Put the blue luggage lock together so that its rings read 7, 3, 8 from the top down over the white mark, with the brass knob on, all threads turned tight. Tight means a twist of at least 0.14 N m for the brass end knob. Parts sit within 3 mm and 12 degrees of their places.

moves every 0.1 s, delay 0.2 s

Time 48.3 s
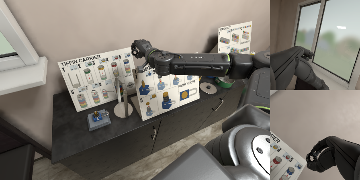C546 R499575386465567566469426559026t513520605i520558605m505558605r491536547l482536543e592552318 L384499243492546588594534491081t513510603i518411604m503411605r489410602l476412586e405537146 E468546

B507558482
B506554483
B506551484
B506548486
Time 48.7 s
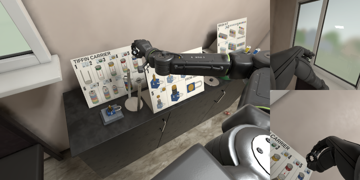C546 R499575386465567566469426559026t513520605i520558605m505558605r491536547l482536543e593552317 L384499243492546588594534491081t513510603i518411604m503411605r489410602l476412586e405537145 E468546

B505543487
B504539488
B504535489
B504530491
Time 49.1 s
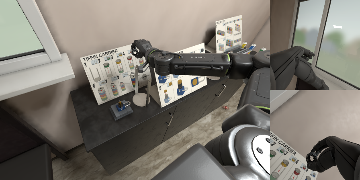C546 R500575386465567566469426559026t513520605i520558605m505558605r491536547l482536543e593552318 L384499243492546588594534491081t513510603i518411604m503411605r489410602l476412586e405537146 E468546

B503525493
B502520494
B501516495
B501510497
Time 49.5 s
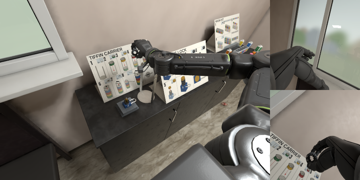C546 R500575386465567566469426559026t513520605i520558605m505558605r491536547l482536543e593552318 L384499243492546588594534491081t513510603i518411604m503411605r489410602l476412586e406537146 E468546

B501505499
hold
hold
hold
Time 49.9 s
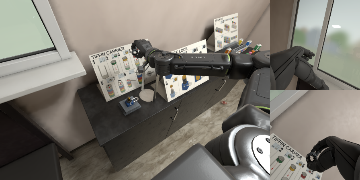C546 R500575386465567566469426559026t513520605i520558605m505558605r491536547l482536543e593552318 L384499243492546588594534491081t513510603i518411604m503411605r489410602l476412586e406537146 E468546

Rt500512497
hold
hold
hold
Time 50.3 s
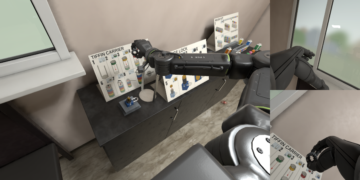C546 R499575386465567566469426559026t513520605i520558605m505558605r491536547l482536543e592552317 L384498243492546588594534491081t513510603i518411604m503411605r489410602l476412586e405537145 E468546

hold
R497500491495500498500
R492502481490500495500
R485511468481500491500
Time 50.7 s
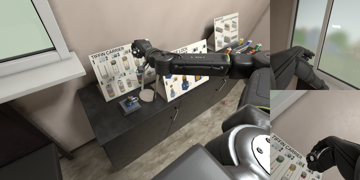C546 R499575386465567566469426559025t512520605i520557605m505558605r491536547l482536543e592552317 L384498243492546588594534491081t513510603i518411604m503411605r489410602l476412586e405537145 E468546

R481523460475499487500
R481539461470499484500
R484550466468499483500
R487559475467498483500e473494519
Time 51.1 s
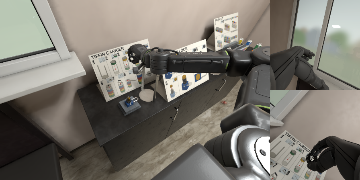C546 R495580376473582550462443573025t512520605i520557605m505558605r491536547l482536543e590551319 L384498243492546588594534491081t513510603i518411604m503411605r489410602l476412586e405537145 E468546

R490564482467498484500e468497520
R493566488470497485500e468501519
R495567491475497487500t502512497e469505517
R497564494483496491500
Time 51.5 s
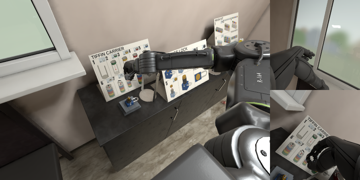C546 R491600367489598516454480586025t512520605i520557605m505558605r491536547l482536543e582549325 L384499243492546588594534491081t513510603i518411604m503411605r489410602l476412586e405537145 E468546

R499558495491496495500
R500545497
R501533498499498499500
R501519499
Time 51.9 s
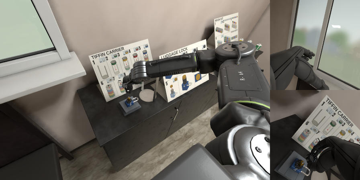C546 R490621365499600497449502586025t512520604i520558605m505558605r491536547l482536543e573552330 L384499243492546588594534491081t513510603i518411604m503411605r489410602l476412586e405537145 E468546

hold
hold
hold
hold
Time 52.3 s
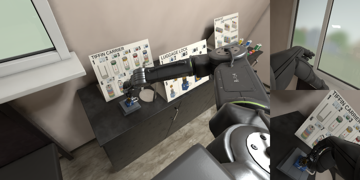C546 R490628365500600496448503585025t512520604i520558605m505558605r491536547l482536543e571555331 L384499243492546588594534491081t513510603i518411604m503411605r489410602l476412586e405537145 E468546

hold
R501502499501499501500
R500504499
R500506499501498501500
R500506500
R501507500502498500500
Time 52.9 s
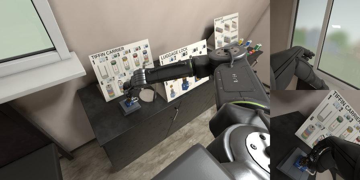C546 R490629365499600497447502585025t512520604i520558605m505558605r491536547l482536543e572556331 L384499243492546588594534491081t513510603i518411604m503411605r489410602l476412586e405537145 E468546

R501507500
R501507499
R500507499
R500507499
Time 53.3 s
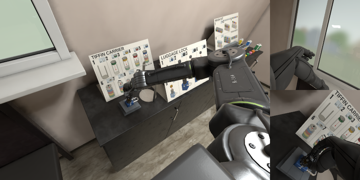C546 R490631365499600499446501584025t512520604i520558605m505558605r491536547l482536543e571557331 L384499243492546588594534491081t513510603i518411604m503411605r489410602l476412586e405537145 E468546

R500507499
R501507499
R501507499
R501507499
